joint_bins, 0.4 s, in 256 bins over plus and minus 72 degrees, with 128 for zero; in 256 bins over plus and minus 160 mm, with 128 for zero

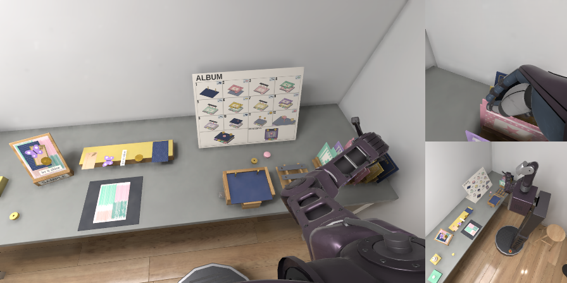R joints 32 13 72 71 -16 -45 32, 420 -618 976, 54 -9 -84, -12 -99 3, 0, tips 12 36 105, 20 45 105, 5 45 105, -8 34 55, -18 33 50. Torso joints 864. Base. Camera 122 -21 1575, 57 -14 -81, -24 -97 0

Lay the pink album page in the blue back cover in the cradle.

128 128 128 129 128 127 128 0 130 139 117 126 121 123 127 122 123 128 128 126 129 128 126 128 128 128 128
